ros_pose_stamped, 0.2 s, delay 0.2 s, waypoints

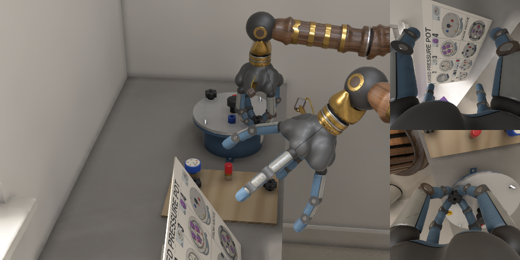R 459 -370 131, 1 -1 -100, 37 -93 1, 32, tips 0 -25 179, 22 0 179, 0 26 179, -24 1 179. L 556 150 291, 64 -9 -76, -54 -76 -36, 195, tips 0 110 179, 110 0 179, 0 -110 179, -110 0 179. Base. Camera 811 1203 1078, -9 -85 -52, -99 12 -2
right_pose: {position: {x: 0.4595, y: -0.3701, z: 0.1312}, orientation: {x: 0.982, y: 0.191, z: 0.002, w: 0.005}}
right_gripper: {position: 0.0316}
right_thumb: {thumb_x: 0.0000, thumb_y: -0.0253, thumb_z: 0.1791}
right_index: {index_x: 0.0224, index_y: -0.0004, index_z: 0.1786}
right_middle: {middle_x: 0.0001, middle_y: 0.0259, middle_z: 0.1791}
right_ring: {ring_x: -0.0235, ring_y: 0.0009, ring_z: 0.1786}
left_pose: {position: {x: 0.5562, y: 0.1498, z: 0.2912}, orientation: {x: -0.876, y: 0.339, z: -0.335, w: 0.079}}
left_gripper: {position: 0.1954}
left_thumb: {thumb_x: 0.0000, thumb_y: 0.1097, thumb_z: 0.1788}
left_index: {index_x: 0.1098, index_y: 0.0000, index_z: 0.1788}
left_middle: {middle_x: 0.0000, middle_y: -0.1098, middle_z: 0.1788}
left_ring: {ring_x: -0.1098, ring_y: 0.0000, ring_z: 0.1788}
base: {forward: 0.0000, left: 0.0000, turn_left: 0.000}

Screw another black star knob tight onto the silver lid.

right_pose: {position: {x: 0.4593, y: -0.3705, z: 0.1320}, orientation: {x: 0.982, y: -0.188, z: 0.001, w: 0.007}}
right_gripper: {position: 0.0175}
right_thumb: {thumb_x: 0.0000, thumb_y: -0.0102, thumb_z: 0.1713}
right_index: {index_x: 0.0025, index_y: 0.0026, index_z: 0.1676}
right_middle: {middle_x: -0.0002, middle_y: 0.0034, middle_z: 0.1671}
right_ring: {ring_x: -0.0025, ring_y: -0.0031, ring_z: 0.1666}
left_pose: {position: {x: 0.5557, y: 0.1505, z: 0.2914}, orientation: {x: -0.876, y: 0.339, z: -0.335, w: 0.079}}
left_ring: {ring_x: -0.1099, ring_y: 0.0000, ring_z: 0.1788}
base: {forward: -0.0005, left: 0.0000, turn_left: 0.000}
